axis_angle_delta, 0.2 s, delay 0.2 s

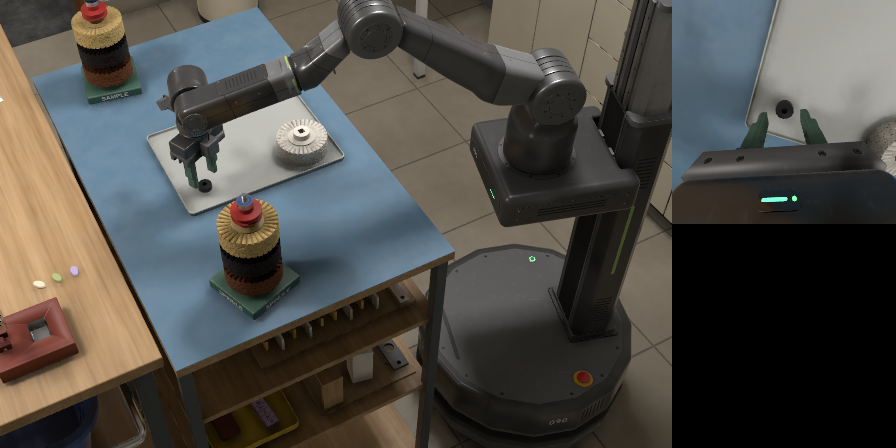R 771 -40 50, 0 0 -100, -73 -68 0, 46. Base. Camera 730 1383 1428, -11 -66 -74, -98 18 -2

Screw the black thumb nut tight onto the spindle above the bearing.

position: 0.1 0.1 -0.5
base: 0.0 0.0 0.0
